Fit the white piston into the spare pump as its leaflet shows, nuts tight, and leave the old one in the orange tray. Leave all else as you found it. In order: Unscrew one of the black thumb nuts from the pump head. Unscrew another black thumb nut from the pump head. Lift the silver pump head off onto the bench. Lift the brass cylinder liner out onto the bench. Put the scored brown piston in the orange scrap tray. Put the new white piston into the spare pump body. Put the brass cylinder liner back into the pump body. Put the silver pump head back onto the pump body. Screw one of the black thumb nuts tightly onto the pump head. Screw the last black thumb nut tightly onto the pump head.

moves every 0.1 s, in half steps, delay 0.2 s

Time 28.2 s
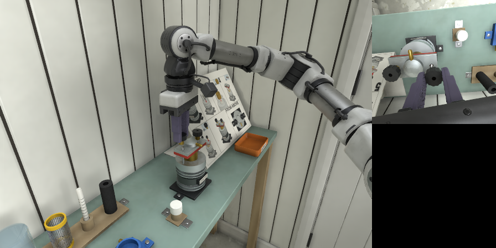C523 R495568374500600500455500411027e577533404

R435568464
R452590472
R465600480
R476602488500498502500
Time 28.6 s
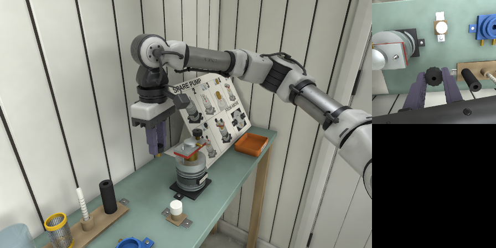C523 R480575365501600500456501410027e561534400

R485598494
R492586497
R496570497
R498550500
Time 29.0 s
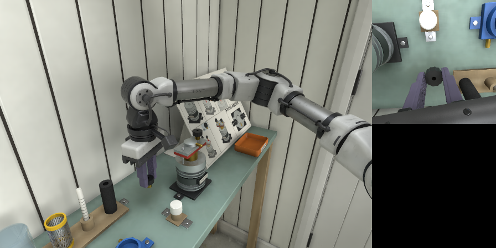C523 R474597362500600500456500410027e556545400

R500534500
R500518500
R502512500500500500515
hold
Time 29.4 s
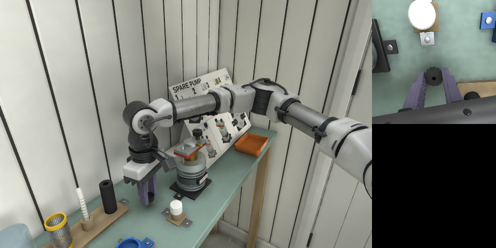C523 R473609361500600500456500410027e555550401

hold
hold
hold
hold
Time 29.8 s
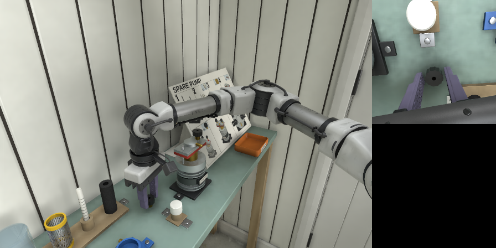C523 R474610361500600500456500410042e555551401

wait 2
R500468500500506500500
R502432500500514500500
R504410503500520500500
R505404505500522500500
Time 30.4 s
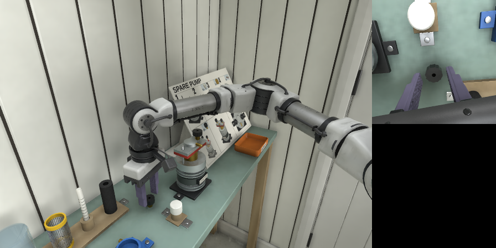C523 R474606361500600500454500411042e555550401

R507402505500522500500
R511402508500522500500
R516404513500522500500
R522406517500522498500
